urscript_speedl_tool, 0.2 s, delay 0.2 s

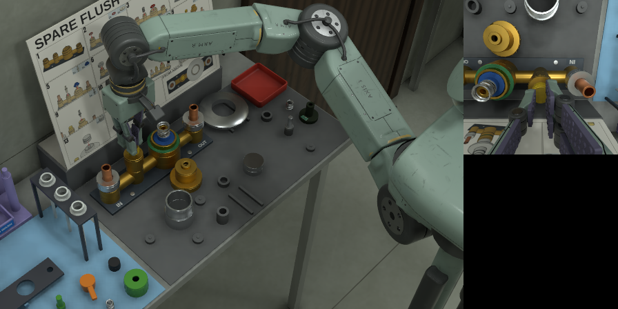R -150 1119 985, -1 100 0, -70 -1 -72, 12. Camera 1246, 3 76 65, 100 -4 0

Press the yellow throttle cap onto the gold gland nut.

speedl(in_tool([0.003, 0.002, -0.027, 0.00, 0.00, 0.00]), a=5)
rq_move(188)
